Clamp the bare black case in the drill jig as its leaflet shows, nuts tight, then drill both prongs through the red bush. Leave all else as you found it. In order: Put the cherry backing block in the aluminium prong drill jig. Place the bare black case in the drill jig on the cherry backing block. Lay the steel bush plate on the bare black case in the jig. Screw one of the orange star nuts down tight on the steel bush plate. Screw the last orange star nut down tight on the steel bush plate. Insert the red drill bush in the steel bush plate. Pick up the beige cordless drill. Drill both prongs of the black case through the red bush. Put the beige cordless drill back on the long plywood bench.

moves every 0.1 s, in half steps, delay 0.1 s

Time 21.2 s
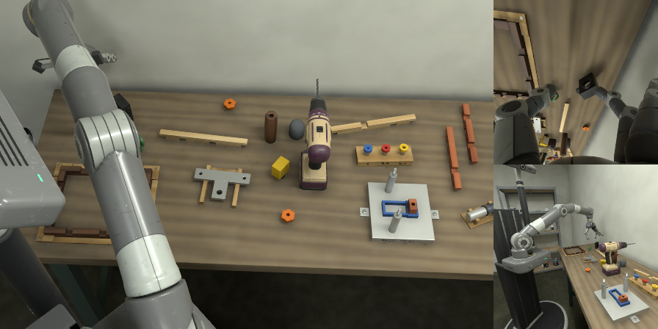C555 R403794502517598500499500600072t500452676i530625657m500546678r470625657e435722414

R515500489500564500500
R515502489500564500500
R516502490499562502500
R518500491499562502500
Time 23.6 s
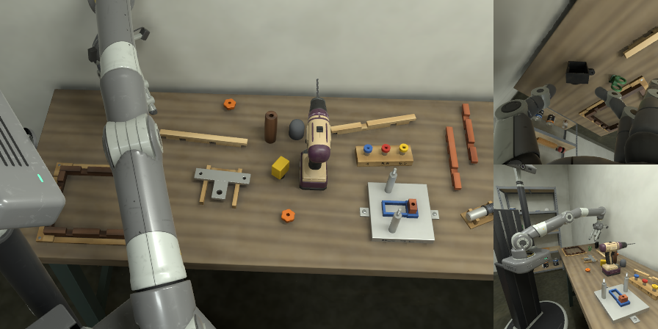C555 R413797512487598489564500423072t500452676i530625657m500546678r470625657e443737424

R509546502
R503532500t500512500m500488500
R501518498t500502500m500496500
R500508500t500510498i500497502m500485496r500497502
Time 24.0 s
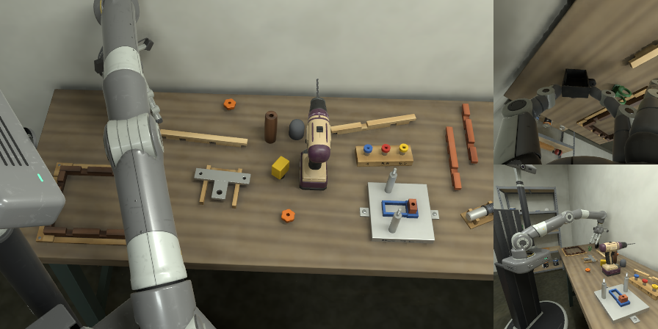C555 R414807512487598488566500425048t500463676i530625657m500534678r470625657e444736424

Rt500517495i500494505m500474491r500494505
R500502500t500523493i500493506m500466488r500493506
Ri500492506r500492506
Rt500523493i500492506m500466488r500492506
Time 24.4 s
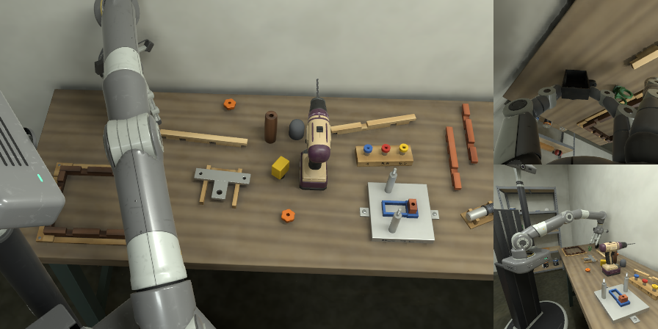C555 R414807512487598488566500425044t500465675i530619662m500532677r470619662e444736424

Ri500492506r500492506
Ri500492505r500492505
Ri500492505r500492505
Ri500493504r500493504
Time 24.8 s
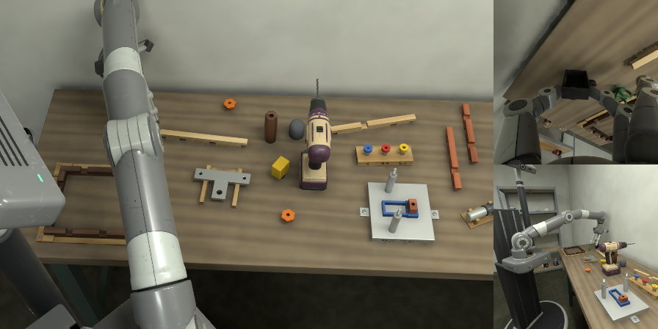C555 R414807512487598488566500425044t500465675i530610669m500532677r470610669e444736424

R503496497i500492504r500492504
R514476483
R528452464500498500500i500494503r500494503
R544436445500496500500i500494502r500494502
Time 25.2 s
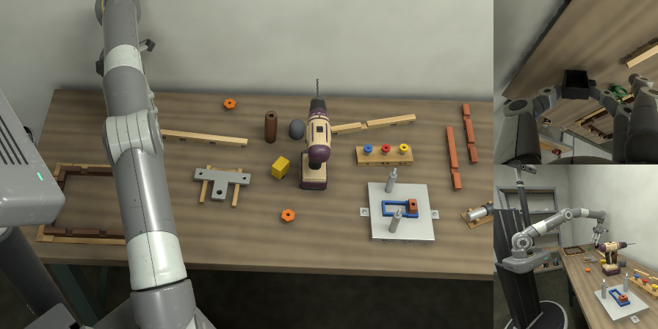C555 R415806511487598488566500425044t500465675i530600674m500532677r470600674e444732422

R554432436500494500500
R562434432500492500500e538404436
R566436430498490499500e540416437
R571438431498490499500
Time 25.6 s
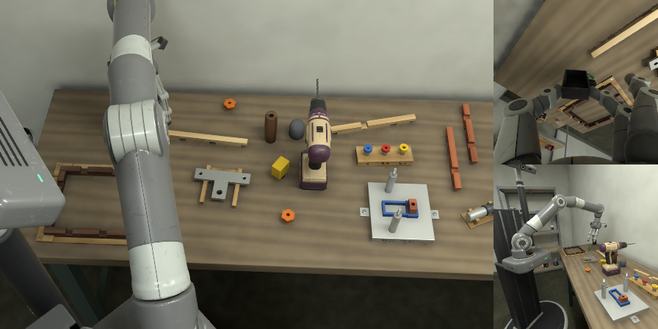C555 R426791498487598489569501428044t500465675i530594676m500532677r470594676e451709409

R572442433498490499500
R577446434498488499500
R580446436497486500500
R581450438496486499500
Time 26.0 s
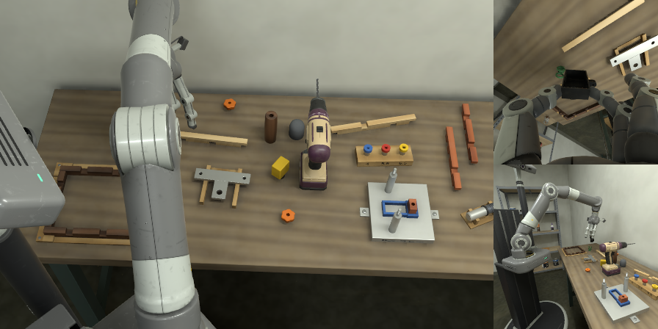C555 R445777481488599488576501435044t500465675i530594676m500532677r470594676e459693393

R586452439497486497500
R587454440498486499500
R590458443497486500500
R593462445497486500500
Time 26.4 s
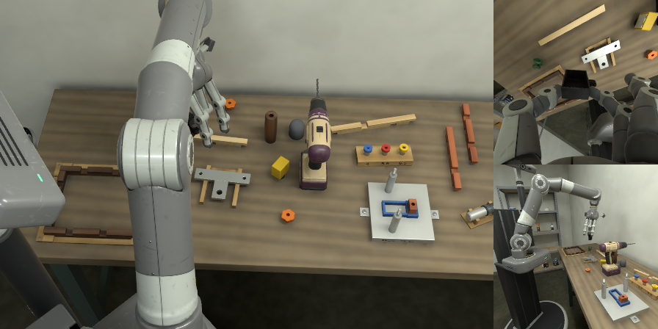C555 R461768469490599487581501442044t500465675i530594676m500532677r470594676e465685380

R595466446498486499500
R596470448498484499500
R601472452497484497500
R603476456496484499500
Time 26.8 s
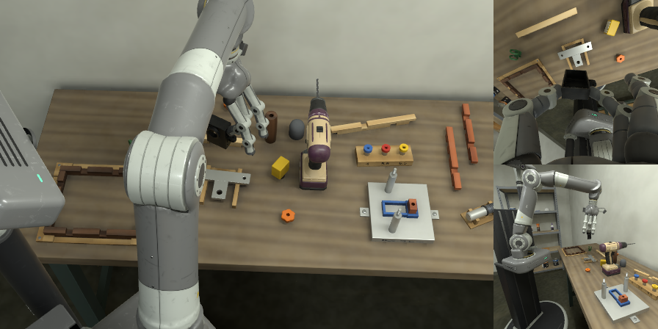C555 R485760455492599486588501453044t500465675i530594676m500532677r470594676e470680370

R604482457497484500500
R607486460498486499500
R609490461498486499500
R608496465498486499500
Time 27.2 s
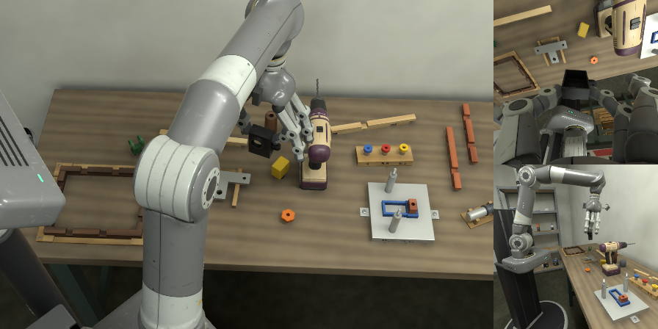C555 R508756446494599484593500464044t500465675i530594676m500532677r470594676e474679366

R609502469498484499500
R610510472500486500500
R609514476501486498500
R609522479500486497500
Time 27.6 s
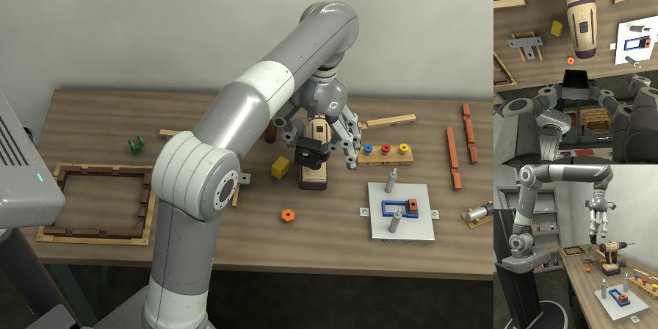C555 R530757440495598483596501474044t500465675i530594676m500532677r470594676e480681368

R608528484498488499500
R606536490500488500500
R603544493501488498500
R599552494501488498500
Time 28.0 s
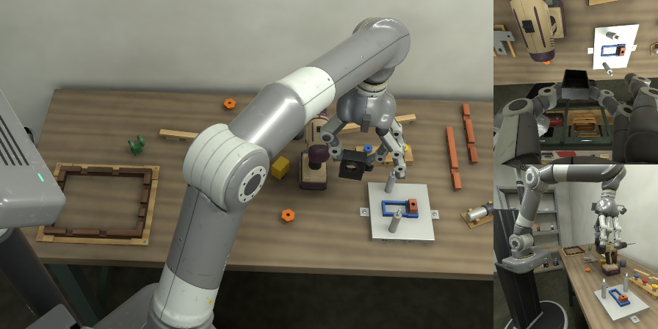C555 R557764436496598483599501485044t500465675i530594676m500532677r470594676e490686375

R593560498501490498500
R587572502501490498500
R577580505501492496500
R559582508501494496500
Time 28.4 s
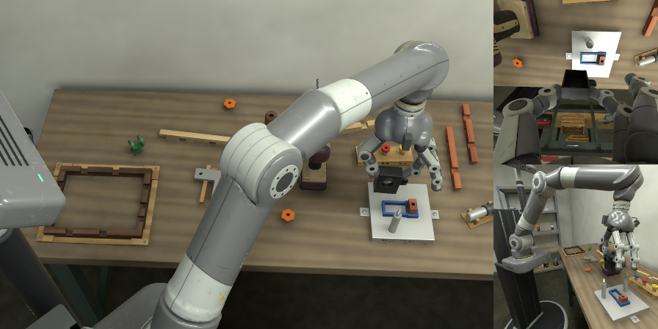C555 R577779435498598482600501493044t500465675i530594676m500532677r470594676e503695383

R540580508501494498500
R525570505
R510556503503498497500
R502530501
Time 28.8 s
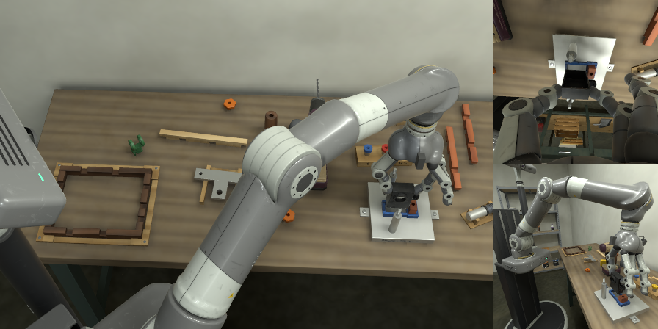C555 R586796436499598482600501497044t500465675i530594676m500532677r470594676e512704388

R499508502
hold
hold
hold
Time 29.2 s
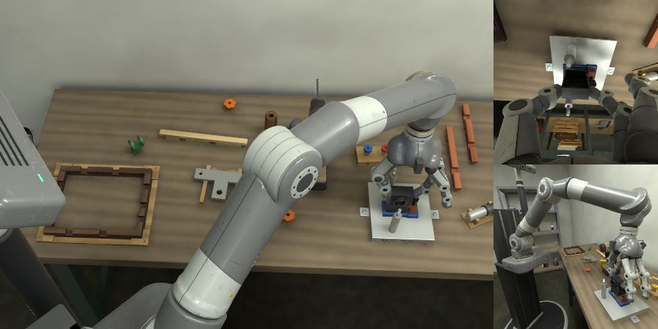C555 R586798437500599483600500497044t500465675i530594676m500532677r470594676e512704388

hold
R499504502499502502500
R500508503
R500508503
R500506500
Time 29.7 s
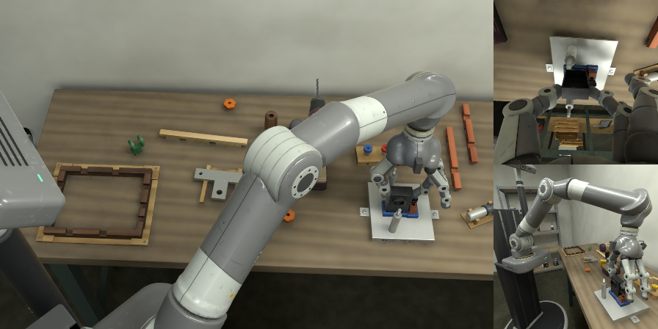C555 R586799437499598482600500496044t500465675i530594676m500532677r470594676e512705389

R500508500
R500510500
R500512500
R500510500
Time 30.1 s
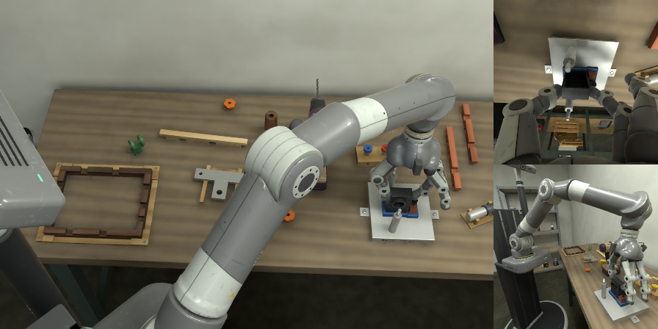C555 R586801437499598482600500496044t500465675i530594676m500532677r470594676e513705389

R500508500
hold
hold
Rt500517496m500474492
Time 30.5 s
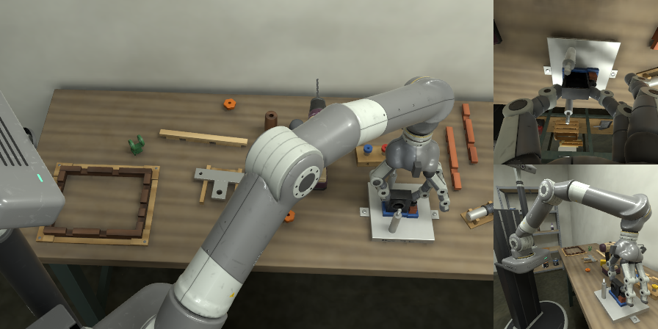C555 R586803437499598482600500496044t500465675i530594676m500532677r470594676e513706390

Rt500506499m500491498
R500500500t500499500m500501500
R500498500t500498500m500502500
Rt500497500m500503500
R500496500t500496500m500503500
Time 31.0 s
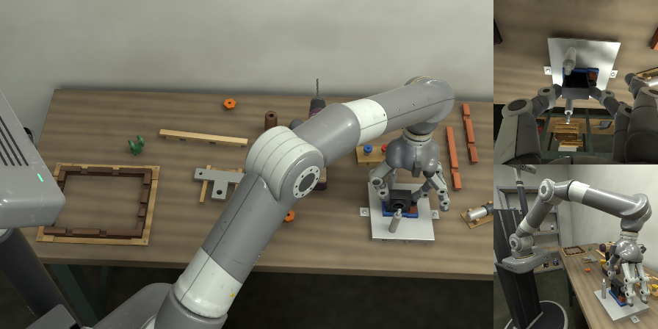C555 R586802437499598482600500496049t500463675i530594676m500534678r470594676e513706390

R500488500t500487500i500513493m500513500r500513493
R500472500t500480500i500522488m500520500r500522488
R500436500t500477500m500523500
R498400499t500483500i500513492m500516500r500513492
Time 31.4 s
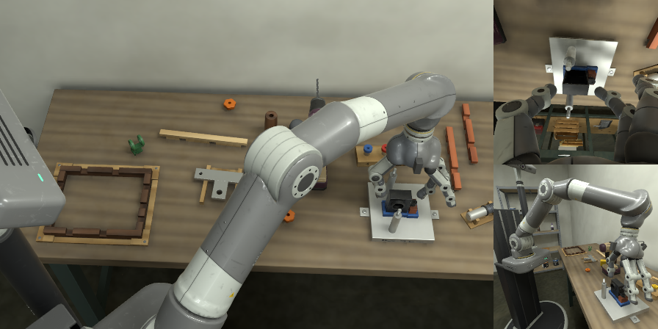C555 R586799437499598483600500496070t500453676i530605670m500546678r470605670e512705389

R497384500i500511492m500509500r500511492
R490388502499498502500
R466400506500490503500i500506495r500506495
R440414509502480504500
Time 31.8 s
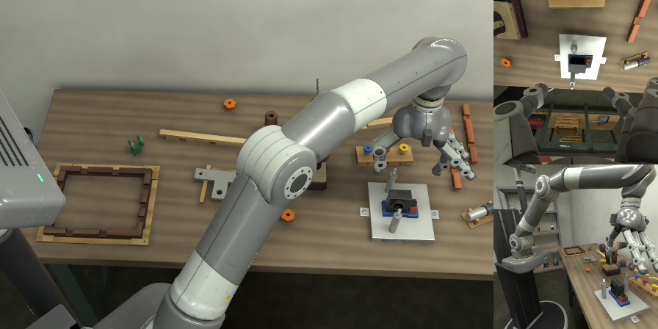C555 R584773438500599483600500498102t500437676i530623658m500562678r470623658e509701386

R413442513503466505500
R395474516504454508500
R388492518505452507500
R387498520506454508500
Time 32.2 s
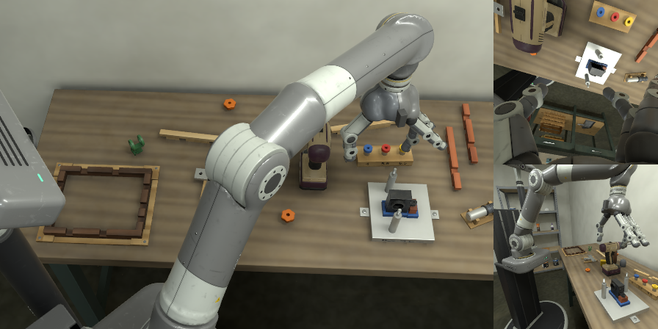C555 R564763441500599486596504527103t500436676i530625657m500562678r470624657e498691379

R386498517505454507500
R388500518506456505500
R388500518506456505500
R386498517506456505500
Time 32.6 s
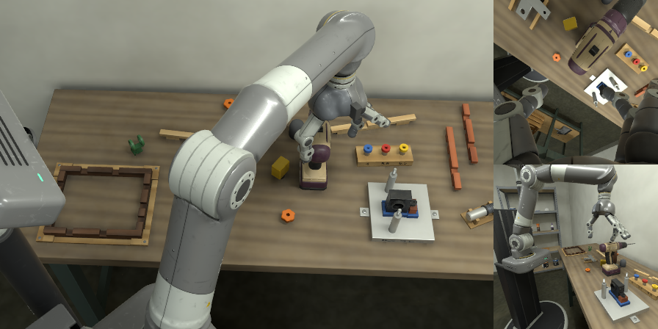C555 R541763445500600491583505555103t500436676i530625657m500562678r470625657e486682370

R388498518506456505500
R388500518506454502500
R388500518506454502500
R385500518506456502500
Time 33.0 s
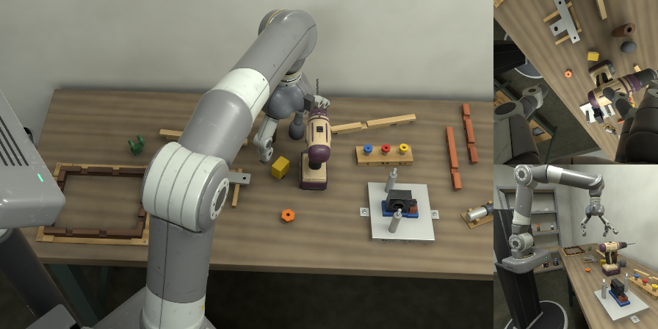C555 R516763449501600496558503581103t500436676i530625657m500562678r470625657e477678362

R388506518506454502500
R394516518506452502500
R413532513504462501500
R437550510504474501500
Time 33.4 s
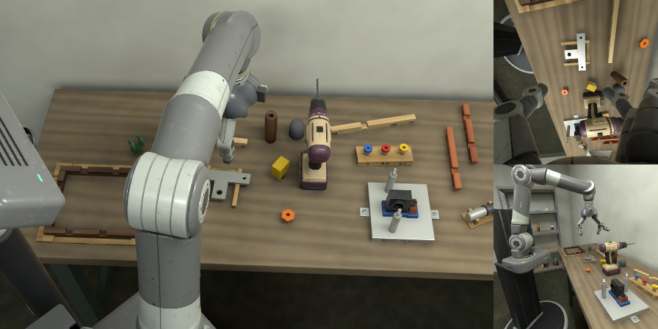C555 R489765453501600501522499598103t500436676i530625657m500562678r470625657e472677357

R462560507503486500500
R481562505
R492564501
R498564499
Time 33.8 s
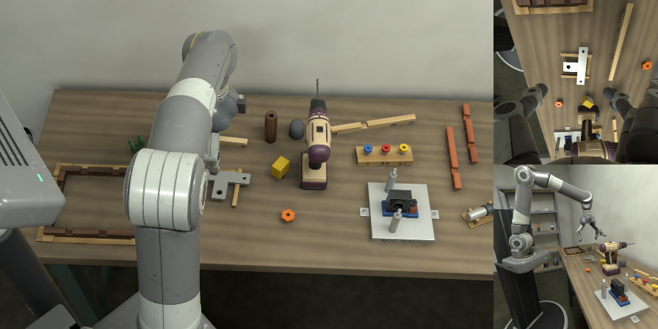C555 R481779455501600502513498599103t500436676i530625657m500562678r470625657e471677360

R500566500
R500566500502500501500
R498564499
R501564498
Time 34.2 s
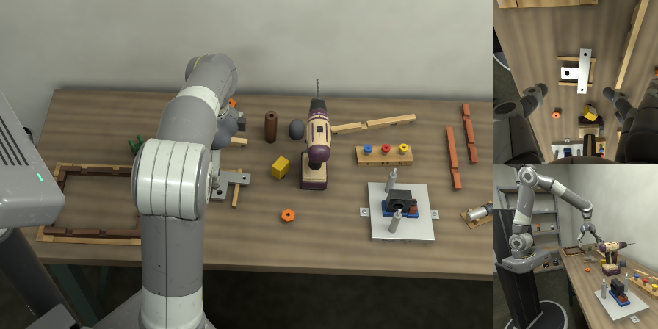C555 R481794455500600502513498599103t500436676i530625657m500562678r470625657e473679365

R501564498
R500560500
R500536500
hold
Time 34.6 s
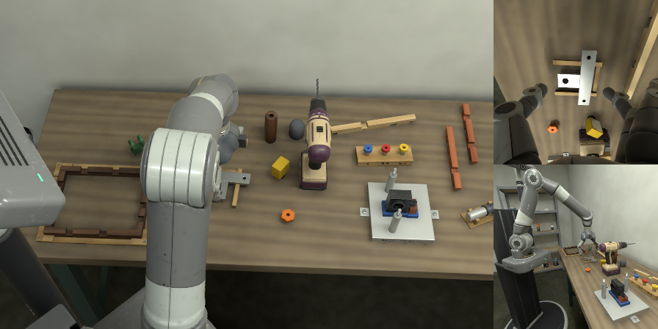C555 R481807455500600502513498599103t500436676i530625657m500562678r470625657e475681372

hold
hold
R500526500t500505500m500495500
R498548499t500513500m500488500
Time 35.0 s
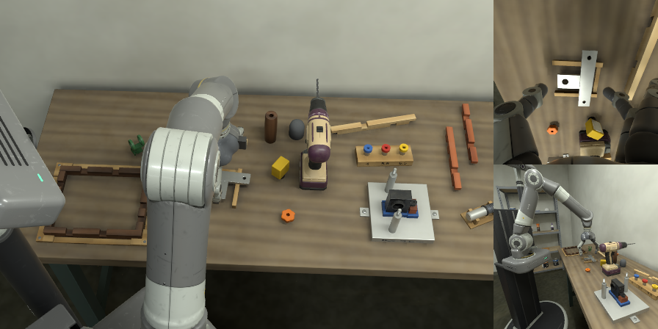C555 R481808455500600502513498599103t500436676i530625657m500562678r470625657e475681372

R499546502m500488500
R499532502m500488500
R501520498m500495500
R501510498t500492500m500499500
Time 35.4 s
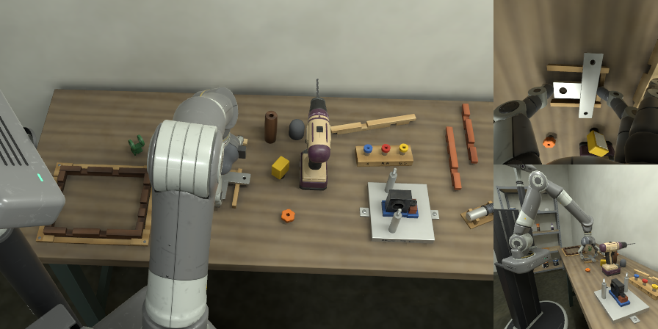C555 R481817455500600502513498599079t500447676i530625657m500549678r470625657e476684377

Rt500501500i500498501m500487499r500498501
Rt500511499i500495504m500473495r500495504
Rt500522498i500493506m500463491r500493506
R500500500i500492506m500468492r500492506
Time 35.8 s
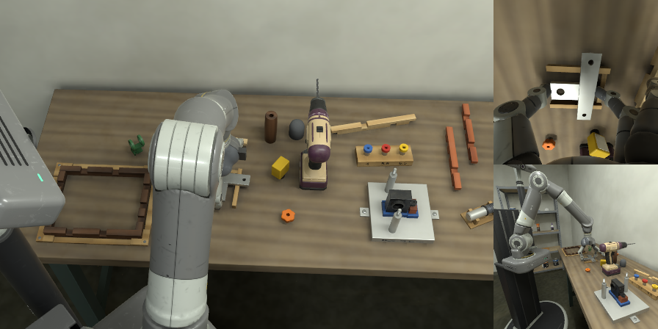C555 R481818455500600502513498599076t500445676i530621660m500543678r470621660e476684378

Rt500527496i500492506m500464490r500492506
Ri500492506r500492506
Ri500492505r500492505
Ri500492505m500463490r500492505
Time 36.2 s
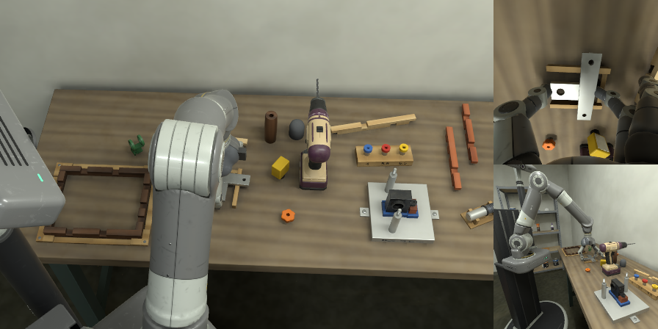C555 R481818454500600502513498599074t500446676i530612667m500543677r470612667e476684378

R501496498i500492505r500492505
R505470494500494500500i500492505r500492505
R513440488500486500500i500492504r500492504
R524418481500476500500
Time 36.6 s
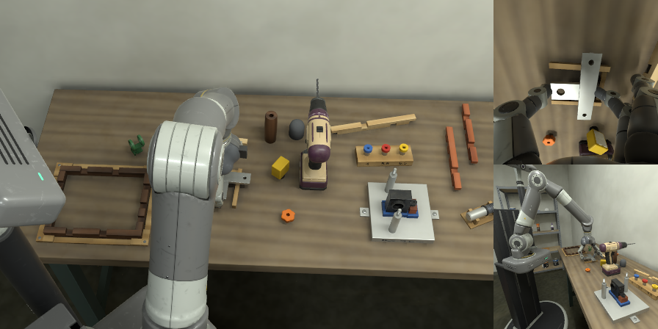C555 R481814454500600502510498600074t500446676i530602673m500544678r470602673e476683376

R535406477498470499500
R546402476498464499500i500497501r500497501
R555406475498462499500
R566412474498462499500
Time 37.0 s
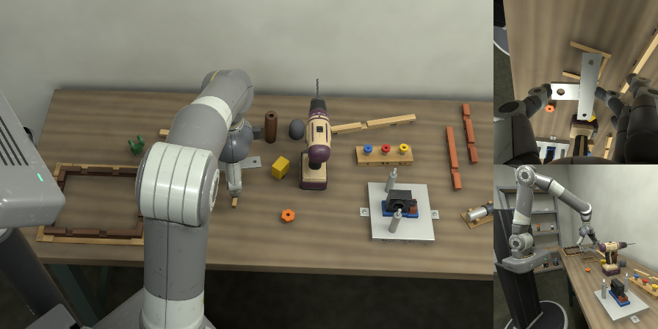C555 R490794449501600502485498599074t500446676i530596676m500544678r470596676e475678363

R573420475497460500500
R579426478497460500500
R586434478497462500500
R593442479498462499500
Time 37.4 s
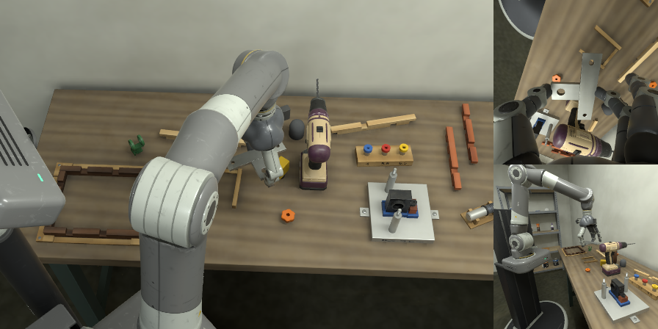C555 R506777443500600502455499589074t500446676i530595676m500544678r470595676e474676354

R599452482498462499500
R602462484498462499500
R605472487498462499500
R607482488498462499500
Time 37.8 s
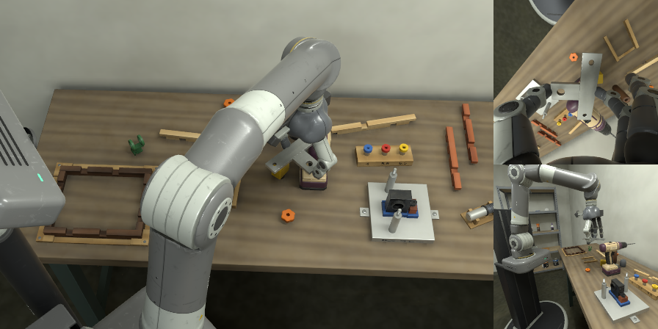C555 R529767439500600501431499572074t500446676i530595676m500544678r470595676e479677355

R610492491500462500500
R609502492500464500500
R607512494500464500500
R605524497501464498500
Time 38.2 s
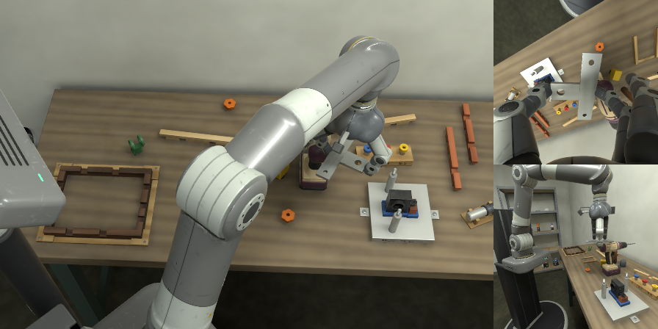C555 R553766437499600500413499549074t500446676i530595676m500544678r470595676e489680361

R603536498501464498500
R598546499501464498500e561540533
R589554499501466498500e560542532
R575562501501470498500
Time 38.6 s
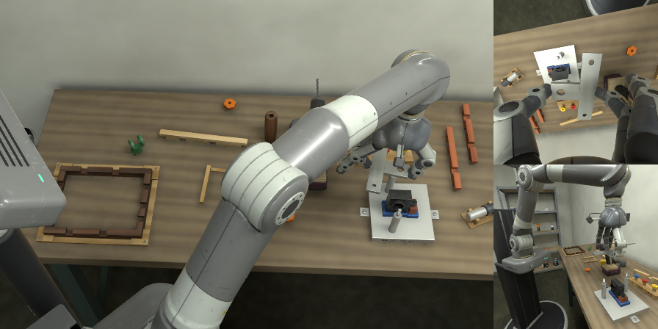C555 R576776437499600500403499522074t500446676i530595676m500544678r470595676e504688368

R561566499501474498500
R538562498501482498500
R518550500503490497500
R506528500
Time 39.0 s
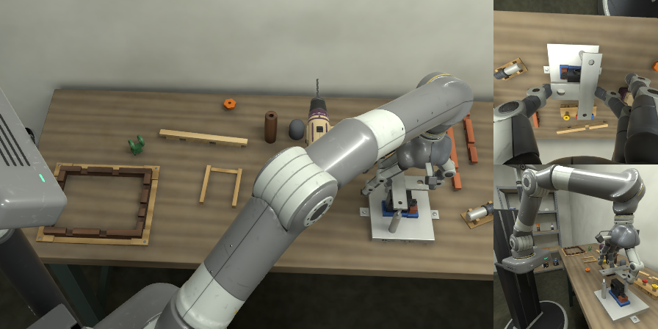C555 R587790437498600500400498505074t500446676i530595676m500544678r470595676e516697373

hold
R497498500500500500500
hold
hold
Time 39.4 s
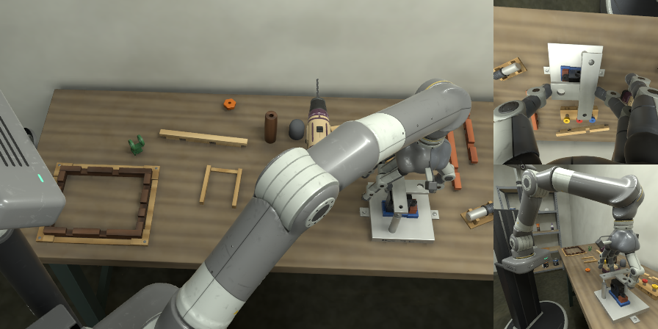C555 R588792437499600501400499504074t500446676i530595676m500544678r470595676e517698373

R500502500500500503500
R502504501499500507500
R502506501
R500506500
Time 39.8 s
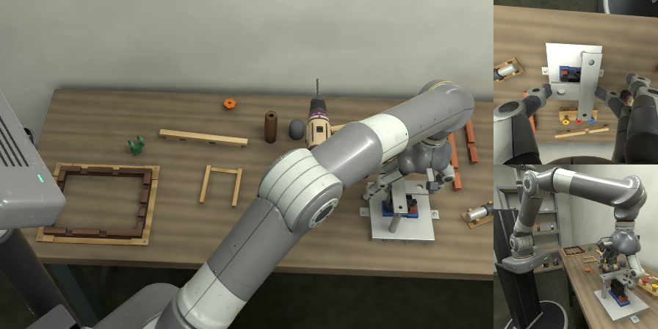C555 R588793437497600500400497504074t500446676i530595676m500544678r470595676e518699374

R498504499
R498506499
hold
hold
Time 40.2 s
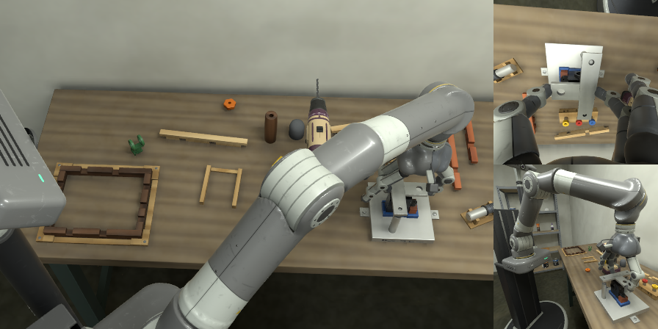C555 R588795437496600500400496504074t500446676i530595676m500544678r470595676e519700374

hold
hold
R500502500
R500506500497500500500
R500510500
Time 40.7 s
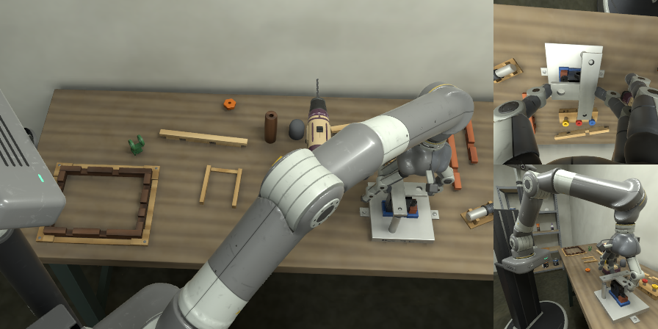C555 R588795437496600500400496504074t500446676i530595676m500544678r470595676e519700374

R500512500
R500508500
R500502500
hold
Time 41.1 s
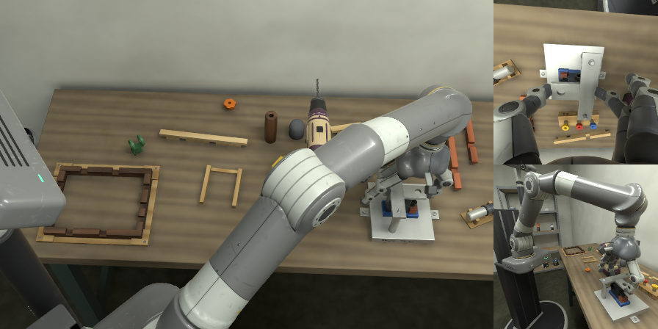C555 R588798437496600499400496504074t500446676i530595676m500544678r470595676e520701375

hold
hold
R499498502
hold
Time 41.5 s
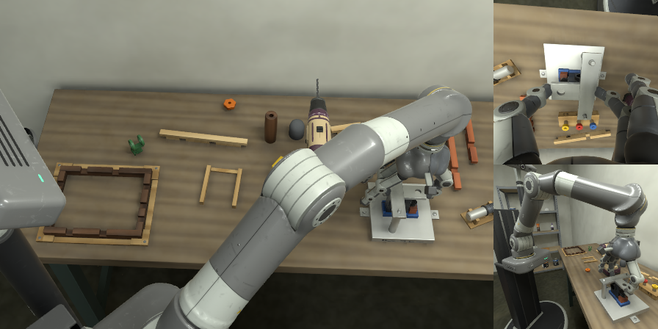C555 R588798437496600499400496504074t500446676i530595676m500544678r470595676e520701375

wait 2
R499500502
R499504502
R499506502
R499504502
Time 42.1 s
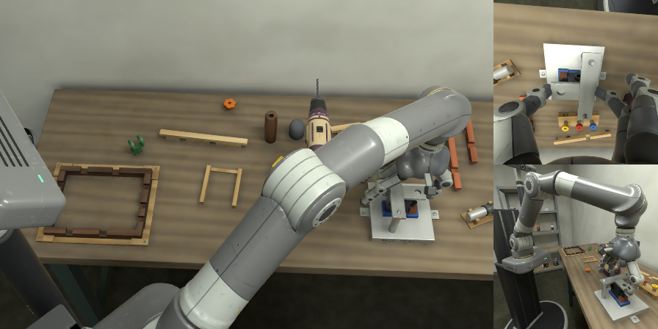C555 R588799437496600499400496504074t500446676i530595676m500544678r470595676e520701375

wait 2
R499500502t500519498m500471493
Rt500506500m500490499
R499498502t500499500m500501500
Rt500498500m500502500
R499496502t500497500m500503500
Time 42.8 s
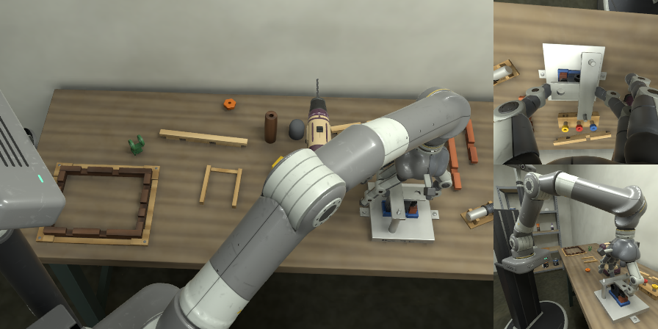C555 R588799437496600499400496504077t500445676i530595676m500545678r470595676e520701375

R499494502m500503500
R500488500
R501480498
R501468498
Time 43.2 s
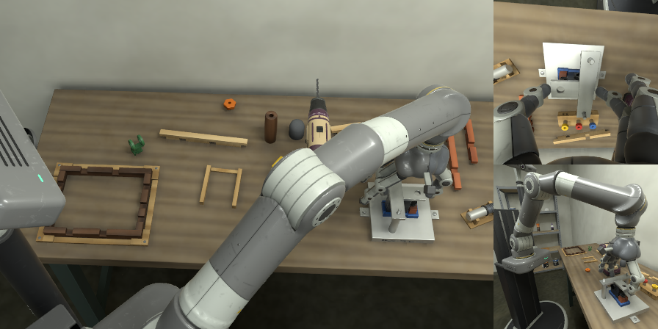C555 R588798437496600499400496504083t500442676i530595676m500548678r470595676e519701375

R498466499t500496500i500512494m500507500r500512494
R498478499t500495500i500520489m500510500r500520489
Rt500497500i500520488r500520488
Rt500499500i500516489r500516489
